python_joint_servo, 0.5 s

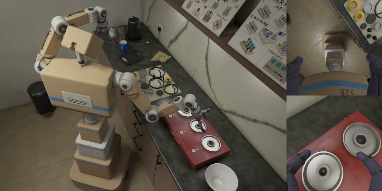R joints -5 32 77 98 22 -93 87, 45 -821 150, -4 -59 -80, -100 7 0, 94, tips 0 -56 146, 0 54 146. L joints 158 -19 -140 63 -12 88 -58, 347 -13 455, 0 0 -100, 0 -100 0, 126, tips 0 75 146, 0 -74 147. Torso joints 579. Base. Camera -925 -585 1333, 68 14 -72, 23 -97 3
right.servo_j([-0.087, 0.553, 1.348, 1.706, 0.381, -1.616, 1.523])
right.gripper.move(0.094)
right.move_thumb(0.000, -0.056, 0.146)
right.move_index(0.000, 0.054, 0.146)
left.servo_j([2.766, -0.338, -2.436, 1.105, -0.208, 1.531, -1.009])
left.gripper.move(0.126)
left.move_thumb(0.000, 0.075, 0.146)
left.move_index(0.000, -0.074, 0.147)
torso.move(0.579)
base.move(0.000, 0.000, 0.000)

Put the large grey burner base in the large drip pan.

right.servo_j([-0.085, 0.429, 1.058, 1.951, 0.398, -1.672, 1.604])
right.gripper.move(0.091)
right.move_thumb(0.000, -0.054, 0.146)
right.move_index(0.000, 0.053, 0.146)
left.servo_j([2.767, -0.338, -2.434, 1.105, -0.209, 1.531, -1.008])
